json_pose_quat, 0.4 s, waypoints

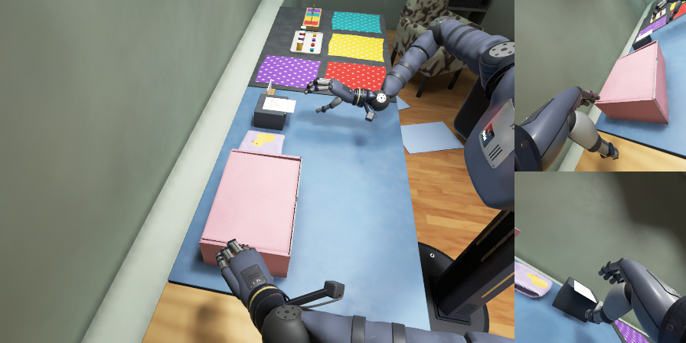R 543 -337 915, 84 -1 -55, 55 0 84, 74, tips 15 3 124, 21 93 126, 4 90 126, -13 87 122, -27 90 109. L 627 369 967, 21 -27 -94, -58 74 -34, 96, tips 15 12 123, 21 -105 124, 4 -107 125, -13 -107 122, -28 -105 102. Base. Camera 551 648 1588, 14 -66 -73, -98 -19 -1
{"right": {"position": [0.543, -0.337, 0.915], "rotation": [0.337, 0.624, 0.620, 0.335], "gripper": 0.074, "thumb": [0.015, 0.003, 0.124], "index": [0.021, 0.093, 0.126], "middle": [0.004, 0.090, 0.126], "ring": [-0.013, 0.087, 0.122], "little": [-0.027, 0.090, 0.109]}, "left": {"position": [0.627, 0.369, 0.967], "rotation": [0.055, -0.321, 0.931, -0.165], "gripper": 0.096, "thumb": [0.015, 0.012, 0.123], "index": [0.021, -0.105, 0.124], "middle": [0.004, -0.107, 0.125], "ring": [-0.013, -0.107, 0.122], "little": [-0.028, -0.105, 0.102]}, "base": [0.000, 0.000, 0.000]}

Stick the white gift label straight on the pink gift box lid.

{"right": {"gripper": 0.096, "thumb": [0.015, -0.013, 0.123], "index": [0.023, 0.106, 0.124], "middle": [0.007, 0.106, 0.125], "ring": [-0.010, 0.040, 0.070], "little": [-0.021, 0.039, 0.061]}, "left": {"index": [0.020, -0.106, 0.124], "ring": [-0.013, -0.106, 0.122], "little": [-0.028, -0.104, 0.103]}}
